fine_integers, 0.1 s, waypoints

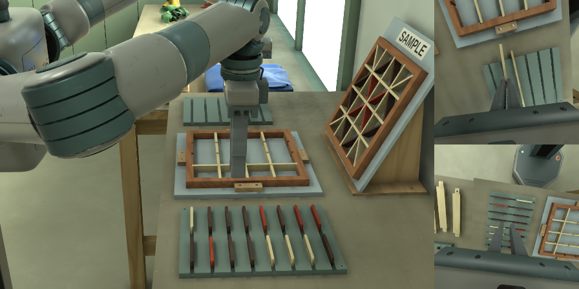R 529 -289 156, -1 0 -100, 0 100 0, 18. L 606 333 52, 0 0 -100, -99 10 0, 5. Camera 455 -1127 602, 4 90 -43, 100 -4 0
52925,-28900,15616,-1,-31366,5,1797,60553,33268,5211,-21051,23280,19,509

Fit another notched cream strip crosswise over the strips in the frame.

52922,-29009,15609,-33,-31401,-3,1797,59471,26933,5820,-17141,26281,40,14
